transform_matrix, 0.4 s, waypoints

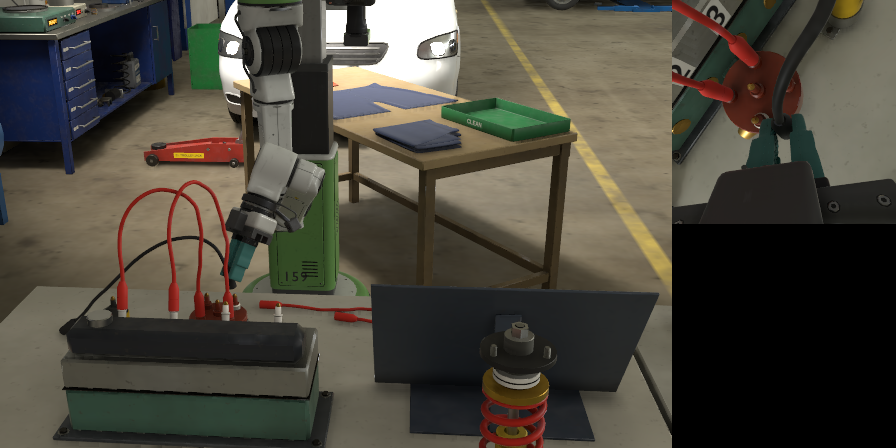R 727 -24 922, 46 -32 -83, -69 -72 -11, 16. Base. Camera 2138 317 1578, -93 -9 -36, -9 100 -1
matrix: 0.565 -0.686 0.459 0.727 -0.618 -0.720 -0.316 -0.024 0.547 -0.105 -0.830 0.922; gripper: 0.016
base: 0.000 0.000 0.000

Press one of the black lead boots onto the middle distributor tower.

matrix: 0.558 -0.611 0.562 0.782 -0.451 -0.791 -0.413 -0.031 0.697 -0.023 -0.717 0.934; gripper: 0.000
